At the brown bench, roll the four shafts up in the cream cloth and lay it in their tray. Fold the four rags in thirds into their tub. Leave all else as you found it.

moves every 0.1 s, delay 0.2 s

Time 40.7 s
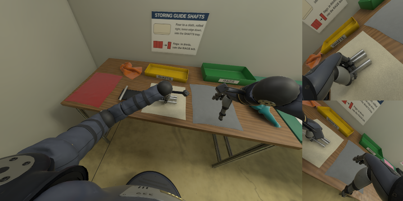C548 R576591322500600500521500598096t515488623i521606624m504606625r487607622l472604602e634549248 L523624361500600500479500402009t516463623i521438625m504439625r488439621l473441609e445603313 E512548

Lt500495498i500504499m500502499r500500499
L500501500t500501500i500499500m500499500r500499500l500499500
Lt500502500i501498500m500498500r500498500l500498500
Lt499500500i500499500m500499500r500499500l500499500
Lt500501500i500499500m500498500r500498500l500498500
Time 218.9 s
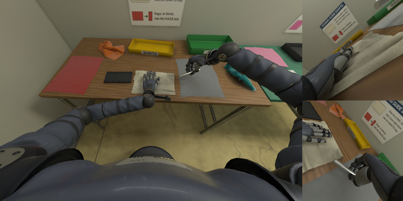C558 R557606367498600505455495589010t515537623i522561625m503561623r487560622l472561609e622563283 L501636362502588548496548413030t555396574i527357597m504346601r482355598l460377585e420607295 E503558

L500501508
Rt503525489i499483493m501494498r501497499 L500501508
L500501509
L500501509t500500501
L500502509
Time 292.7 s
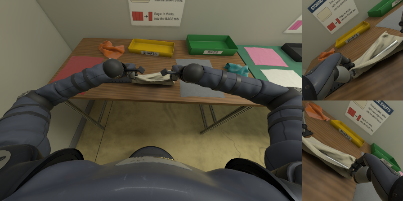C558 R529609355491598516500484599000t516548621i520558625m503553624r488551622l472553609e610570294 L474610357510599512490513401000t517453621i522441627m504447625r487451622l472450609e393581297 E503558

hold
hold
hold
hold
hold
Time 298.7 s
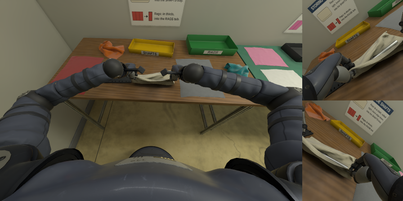C558 R529609355491598516500484599000t516548621i520558625m503553624r488551622l472553609e610570294 L474610358510599512490513401000t517452621i522441627m504448624r487451622l472450609e393581297 E503558

hold
hold
hold
hold
hold
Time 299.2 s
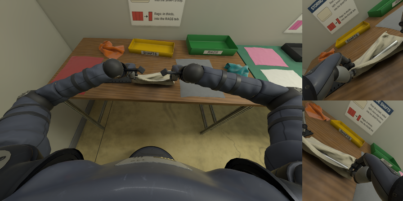C558 R529609355491598516500484599000t516548621i520558625m503553624r488551622l472553609e610570294 L474610358510599512490513401000t517452621i522441627m504448624r487451622l472450609e393581297 E503558

hold
hold
hold
hold
hold
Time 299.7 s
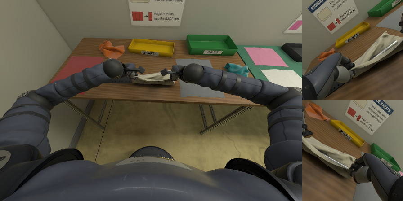C558 R529609355491598516500484599000t516548621i520558625m503553624r488551622l472553609e610570294 L474610357510599512490513401000t517452621i522441627m504448624r487451622l472450609e393581297 E503558

hold
hold
Lm500507497
hold
hold
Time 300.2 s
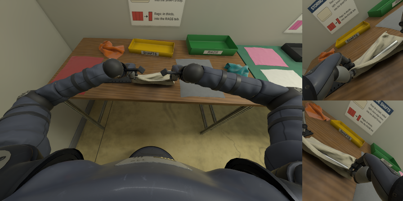C558 R529609355491598516500484599000t516548621i520558625m503553624r488551622l472553609e610570294 L474610358510599512490513401000t517452621i522441627m504448624r487451622l472450609e393581297 E503558

Lt502478489r500501500
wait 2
Ll500501500
Li497523490
Lt502479488
Lm501506497
Li492520491
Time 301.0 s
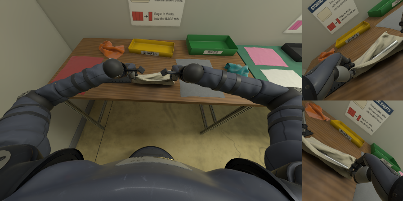C558 R529609355491598516500484599000t516548621i520558625m503553624r488551622l472553609e610570294 L474610358510599512490513401000t517450621i526442627m504451624r487452622l472450609e393581297 E503558

Li491519492
Lt503482490
Li499524490
hold
hold
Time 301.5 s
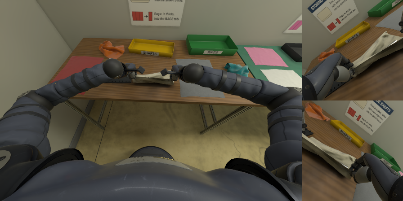C558 R529609355491598516500484599000t516548621i520558625m503553624r488551622l472553609e610570294 L474610357510599512490513401000t515448620i517438627m504451624r487452622l472450609e393581297 E503558

Li491521491r500501500
Li490515493
hold
Li491516493
Li494520492
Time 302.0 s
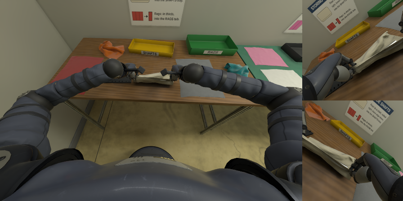C558 R529609355491598516500484599000t516548621i520558625m503553624r488551622l472553609e610570294 L474610357510599512490513401000t516445619i526445626m504451623r487453622l472450609e393581297 E503558

R500501498 L499501498i496522491
R500504495 L499503495
R500506492 L499505492e496499497
R500506492 L499506492
R500505492 L499505493
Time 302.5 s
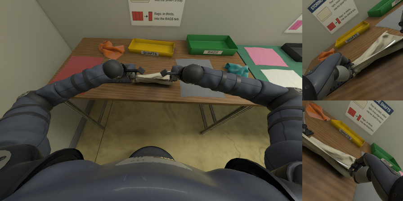C558 R529611353491598516500484599000t516548621i520558625m503553624r488551622l472553609e610571293 L474611356510599512490513401000t513444618i520440627m503450624r487453622l472450609e392581297 E503558

R500506492 L499506492
R500506493 L499506492
R500506493 L499506493
R500505493 L499505493
R500506493 L499505493
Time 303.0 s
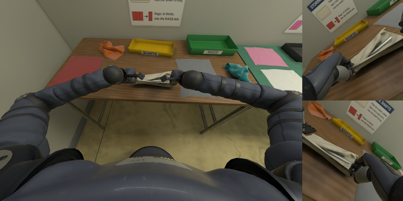C558 R529614350491598516500484599000t516548621i520558625m503553624r488551622l472553609e611573292 L474614352510599512490513401000t514444618i520440627m503450624r487453622l472450609e391582295 E503558

R500506493 L499506493
R500506493 L499506493
R500504495 L499504495
R500502497
R500500499 L499500499
